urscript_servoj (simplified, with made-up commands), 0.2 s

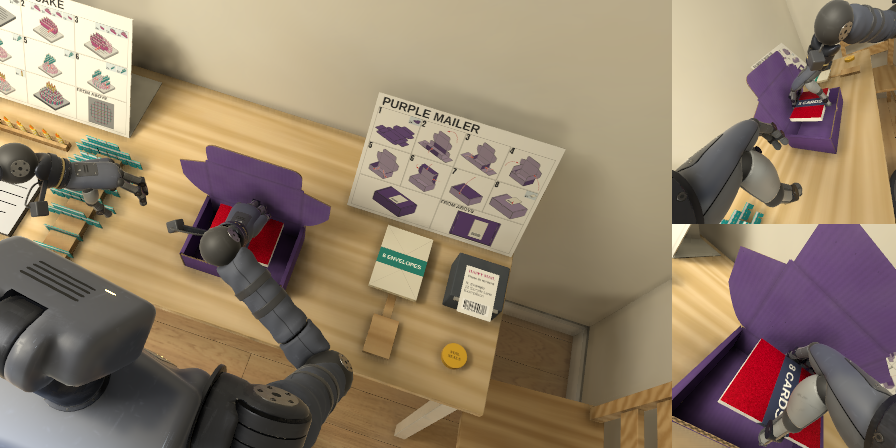R joints 27 13 -56 111 -4 -93 55, 477 -6 101, 6 0 -100, 100 2 6, 96, tips 14 -15 122, 21 106 124, 4 103 126, -12 103 122, -28 98 105. L joints 102 79 -128 121 -68 21 150, 420 226 177, 0 -27 -96, -64 74 -21, 60, tips 15 -9 124, 23 -84 125, 6 -84 125, -10 -40 66, -21 -39 60. Torso joints 785. Base. Camera -7 -277 1265, 44 6 -89, 31 -95 9
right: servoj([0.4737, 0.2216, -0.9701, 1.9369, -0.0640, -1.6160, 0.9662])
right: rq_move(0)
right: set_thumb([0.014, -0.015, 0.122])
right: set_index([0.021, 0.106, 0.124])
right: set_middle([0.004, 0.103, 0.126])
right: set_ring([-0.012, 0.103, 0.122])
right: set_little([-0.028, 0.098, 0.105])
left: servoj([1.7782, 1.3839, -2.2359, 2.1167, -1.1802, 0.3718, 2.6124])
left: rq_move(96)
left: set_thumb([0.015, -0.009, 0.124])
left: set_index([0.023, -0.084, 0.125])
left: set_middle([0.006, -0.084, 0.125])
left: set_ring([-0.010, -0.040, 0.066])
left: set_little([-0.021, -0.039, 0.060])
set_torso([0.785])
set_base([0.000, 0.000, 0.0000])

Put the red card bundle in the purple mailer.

right: servoj([0.4651, 0.2264, -0.9716, 1.9231, -0.0682, -1.5928, 0.9697])
right: rq_move(17)
right: set_thumb([0.014, 0.002, 0.126])
right: set_index([0.020, 0.095, 0.127])
right: set_middle([0.004, 0.097, 0.126])
right: set_ring([-0.012, 0.100, 0.122])
right: set_little([-0.028, 0.100, 0.105])
left: servoj([1.7793, 1.3836, -2.2368, 2.1180, -1.1839, 0.3714, 2.6164])
left: rq_move(95)
set_base([0.000, 0.000, -0.0002])
